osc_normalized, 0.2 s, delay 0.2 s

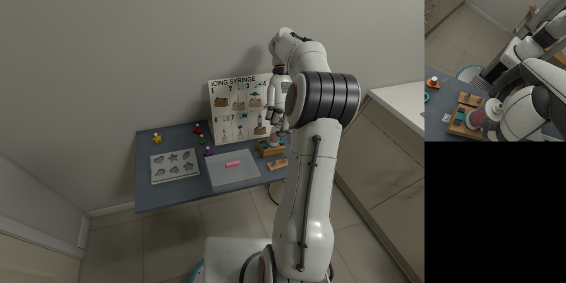R 578 -96 177, 1 1 -100, -100 -7 -1, 53, tips 22 29 177, 33 104 179, 9 103 178, -14 58 91, -31 57 81. Base. Head 2 50. Camera 20 158 719, 65 2 -76, 3 -100 0

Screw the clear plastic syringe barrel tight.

[0.005, -0.008, 0.003, -0.011, 0.000, 0.629, 0.22, 0.000, 0.000, 0.000, 0.000, 0.000, 0.000, 0.000, 0.000, 0.000, 0.000, -0.003, 0.006, 0.003, 0.000, 0.008, 0.000, 0.000, 0.000, 0.000, 0.000]
